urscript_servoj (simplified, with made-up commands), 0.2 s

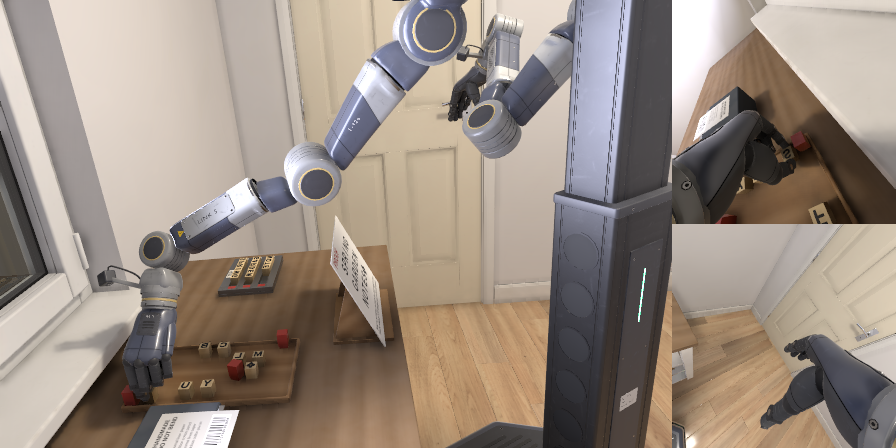R joints -66 50 72 128 -37 -97 -36, 422 -165 335, 0 0 -100, 100 0 0, 96, tips 15 -12 123, 21 106 124, 4 106 125, -13 107 122, -28 104 102. L joints 63 48 17 17 -55 -62 103, 199 745 30, 4 8 -100, 87 -49 0, 7, tips 15 -30 124, 16 -61 125, 6 -44 73, -10 -41 64, -21 -39 59. Torso joints 688. Base. Camera -587 724 550, 85 -40 -34, -46 -88 -10
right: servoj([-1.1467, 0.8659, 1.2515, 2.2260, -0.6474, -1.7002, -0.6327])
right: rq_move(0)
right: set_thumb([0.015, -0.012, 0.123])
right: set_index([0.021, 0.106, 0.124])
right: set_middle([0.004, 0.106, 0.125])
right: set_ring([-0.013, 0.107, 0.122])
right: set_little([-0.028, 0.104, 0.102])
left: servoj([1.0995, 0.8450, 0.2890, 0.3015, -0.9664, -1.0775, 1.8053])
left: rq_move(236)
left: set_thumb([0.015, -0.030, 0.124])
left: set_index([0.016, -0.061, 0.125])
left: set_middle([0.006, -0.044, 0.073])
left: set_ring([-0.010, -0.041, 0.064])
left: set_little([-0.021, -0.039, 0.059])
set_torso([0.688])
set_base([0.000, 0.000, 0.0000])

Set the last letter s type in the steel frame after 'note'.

right: servoj([-1.1457, 0.8659, 1.2519, 2.2264, -0.6465, -1.7007, -0.6337])
left: servoj([1.0787, 0.8125, 0.3046, 0.4069, -0.9421, -1.1211, 1.7445])
left: rq_move(255)
left: set_thumb([0.015, -0.042, 0.121])
left: set_index([0.017, -0.052, 0.122])
left: set_middle([0.006, -0.044, 0.070])
left: set_ring([-0.010, -0.041, 0.061])
left: set_little([-0.020, -0.040, 0.056])
set_base([0.000, 0.000, -0.0001])
